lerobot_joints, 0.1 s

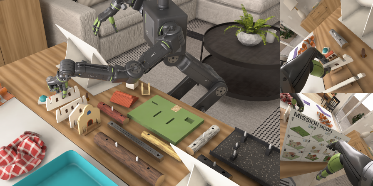R joints 115 27 -77 132 85 -103 103, 364 -47 1011, 1 -1 -100, 100 0 1, 96, tips 15 -12 123, 21 106 124, 4 106 125, -13 107 122, -28 104 102. L joints 75 34 -45 49 85 -83 -53, 656 282 866, 0 0 -100, -51 86 0, 3, tips 14 -33 124, 24 -51 126, 6 -53 125, -9 -40 59, -21 -39 54. Torso joints 301. Base. Camera 660 1648 1789, -23 -79 -57, -96 28 0
{"right_j1.pos": 115.4, "right_j2.pos": 26.7, "right_j3.pos": -77.4, "right_j4.pos": 131.6, "right_j5.pos": 85.2, "right_j6.pos": -103.3, "right_j7.pos": 102.8, "right_grip.pos": 100, "right_thumb_x.pos": 14.9, "right_thumb_y.pos": -12.0, "right_thumb_z.pos": 123.1, "right_index_x.pos": 21.1, "right_index_y.pos": 105.6, "right_index_z.pos": 124.2, "right_middle_x.pos": 3.9, "right_middle_y.pos": 106.3, "right_middle_z.pos": 125.3, "right_ring_x.pos": -12.5, "right_ring_y.pos": 106.7, "right_ring_z.pos": 121.6, "right_little_x.pos": -28.1, "right_little_y.pos": 104.4, "right_little_z.pos": 102.2, "left_j1.pos": 74.5, "left_j2.pos": 33.7, "left_j3.pos": -44.7, "left_j4.pos": 48.7, "left_j5.pos": 84.6, "left_j6.pos": -83.2, "left_j7.pos": -53.0, "left_grip.pos": 4, "left_thumb_x.pos": 14.4, "left_thumb_y.pos": -33.4, "left_thumb_z.pos": 124.4, "left_index_x.pos": 23.6, "left_index_y.pos": -50.5, "left_index_z.pos": 125.7, "left_middle_x.pos": 6.4, "left_middle_y.pos": -53.2, "left_middle_z.pos": 124.9, "left_ring_x.pos": -9.3, "left_ring_y.pos": -39.7, "left_ring_z.pos": 58.9, "left_little_x.pos": -20.8, "left_little_y.pos": -39.0, "left_little_z.pos": 53.5, "t1.pos": 301.3, "forward.pos": 0.0, "left.pos": 0.0, "turn_left.pos": 0.0}

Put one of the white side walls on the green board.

{"right_j1.pos": 115.4, "right_j2.pos": 26.7, "right_j3.pos": -77.4, "right_j4.pos": 131.6, "right_j5.pos": 85.2, "right_j6.pos": -103.3, "right_j7.pos": 102.8, "right_grip.pos": 100, "right_thumb_x.pos": 14.9, "right_thumb_y.pos": -12.0, "right_thumb_z.pos": 123.1, "right_index_x.pos": 21.1, "right_index_y.pos": 105.6, "right_index_z.pos": 124.3, "right_middle_x.pos": 3.9, "right_middle_y.pos": 106.3, "right_middle_z.pos": 125.3, "right_ring_x.pos": -12.6, "right_ring_y.pos": 106.7, "right_ring_z.pos": 121.6, "right_little_x.pos": -28.2, "right_little_y.pos": 104.3, "right_little_z.pos": 102.2, "left_j1.pos": 76.3, "left_j2.pos": 33.4, "left_j3.pos": -44.7, "left_j4.pos": 48.6, "left_j5.pos": 84.3, "left_j6.pos": -84.8, "left_j7.pos": -52.2, "left_grip.pos": 0, "left_thumb_x.pos": 17.0, "left_thumb_y.pos": -47.4, "left_thumb_z.pos": 120.4, "left_index_x.pos": 22.4, "left_index_y.pos": -47.3, "left_index_z.pos": 123.6, "left_middle_x.pos": 6.0, "left_middle_y.pos": -49.7, "left_middle_z.pos": 123.3, "left_ring_x.pos": -10.4, "left_ring_y.pos": -40.9, "left_ring_z.pos": 57.6, "left_little_x.pos": -20.5, "left_little_y.pos": -39.4, "left_little_z.pos": 52.1, "t1.pos": 301.3, "forward.pos": 0.1, "left.pos": 0.0, "turn_left.pos": 0.0}
